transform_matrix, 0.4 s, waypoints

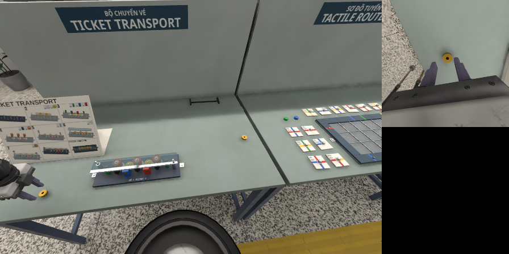R 550 570 871, 1 0 -100, 100 0 1, 42. Base. Camera 250 -10 1472, 69 -9 -72, -12 -99 0
matrix: 0.003 1.000 0.008 0.550 1.000 -0.003 -0.002 0.570 -0.002 0.008 -1.000 0.871; gripper: 0.042
base: 0.000 0.000 0.000

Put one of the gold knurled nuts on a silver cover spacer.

matrix: 0.003 1.000 0.008 0.558 1.000 -0.003 -0.002 0.570 -0.002 0.008 -1.000 0.838
